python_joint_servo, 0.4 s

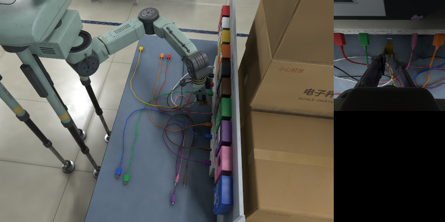R joints -51 96 84 105 -89 -89 -55, 759 -17 65, 17 0 -98, 0 -100 0, 19. Torso joints 616. Base. Camera 693 -717 975, -8 56 -82, 99 14 0
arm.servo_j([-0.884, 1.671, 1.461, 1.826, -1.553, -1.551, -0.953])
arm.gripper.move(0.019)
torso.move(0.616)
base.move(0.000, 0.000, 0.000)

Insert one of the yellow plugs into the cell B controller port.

arm.servo_j([-0.878, 1.669, 1.461, 1.817, -1.552, -1.551, -0.949])
arm.gripper.move(0.000)
